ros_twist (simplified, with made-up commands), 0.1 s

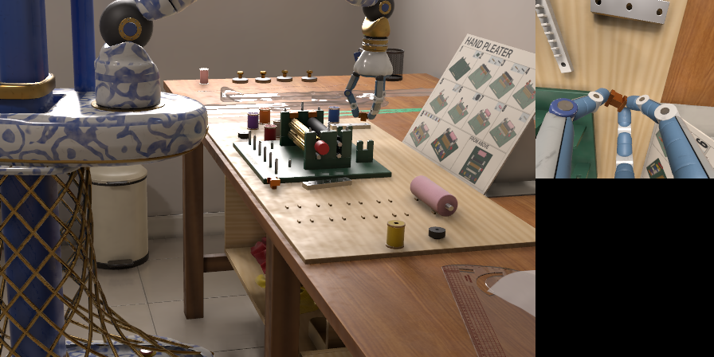R 611 181 878, -3 1 -100, 98 -21 -3, 18, tips 0 -31 149, 9 5 147, -9 5 148. Base. Camera 326 -1908 1338, 2 96 -29, 100 -2 2

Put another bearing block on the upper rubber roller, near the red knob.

twist: {linear: {x: -0.075, y: -0.200, z: 0.077}, angular: {x: -0.02, y: 0.14, z: 1.37}}
gripper: {position: 0.004}
thumb: {thumb_x: 0.000, thumb_y: 0.000, thumb_z: 0.000}
index: {index_x: 0.000, index_y: 0.000, index_z: 0.000}
middle: {middle_x: 0.000, middle_y: 0.000, middle_z: 0.000}
cmd_vel: {linear: {x: 0.000, y: 0.000}, angular: {z: 0.00}}
